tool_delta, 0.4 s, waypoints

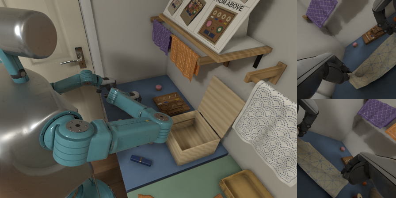R -67 714 744, 13 98 16, 63 -21 75, 0, tips 13 48 121, 22 52 124, 4 56 125. L -213 720 875, 14 98 15, -68 21 -71, 0, tips 13 -47 123, 22 -51 126, 4 -49 126. Base. Camera 807, 1 67 75, 100 -2 0

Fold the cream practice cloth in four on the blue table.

R502471499500500500500t507527484i497481490m500490495 L499536498499500500500t507467480i496527486m502514491 B500500500
